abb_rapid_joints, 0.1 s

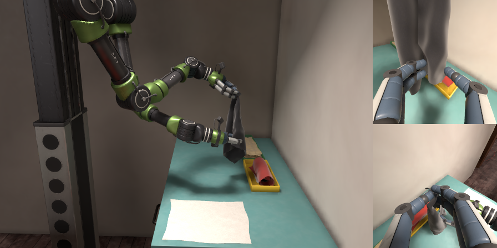R joints -53 25 86 -52 -64 162, 592 130 1226, 68 -56 -47, -64 -77 0, 0, tips 0 -8 146, 12 1 146, -12 2 147. L joints -36 2 77 98 37 12, 594 94 1031, 69 65 -31, 68 -73 0, 35, tips 0 27 145, 12 -25 147, -12 -25 147. Torso joints 833. Base. Camera 460 -1223 1491, -6 96 -28, 100 6 -1
T_ROB_R: MoveAbsJ [-53.5,24.6,85.6,-52.4,-63.6,161.9], vmax, fine, tool0;
T_ROB_R: g_MoveTo 0.0;
T_ROB_R: Set_thumb [0.0,-8.1,145.8];
T_ROB_R: Set_index [11.5,1.4,146.1];
T_ROB_R: Set_middle [-11.5,2.3,146.9];
T_ROB_L: MoveAbsJ [-35.6,2.0,77.2,98.2,36.5,11.8], vmax, fine, tool0;
T_ROB_L: g_MoveTo 34.6;
T_ROB_L: Set_thumb [0.0,26.9,145.5];
T_ROB_L: Set_index [11.5,-24.9,147.0];
T_ROB_L: Set_middle [-11.5,-24.6,147.0];
Set_torso [833.0];
Set_base [0.0,0.0,0.0];

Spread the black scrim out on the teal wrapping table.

T_ROB_R: Set_thumb [0.0,17.0,131.4];
T_ROB_R: Set_index [11.5,-16.2,136.6];
T_ROB_R: Set_middle [-11.5,-16.2,137.4];
T_ROB_L: g_MoveTo 24.9;
T_ROB_L: Set_thumb [0.0,22.0,145.5];
T_ROB_L: Set_index [11.5,-18.9,147.0];
T_ROB_L: Set_middle [-11.5,-18.6,147.0];
Set_base [-0.1,0.0,0.0];
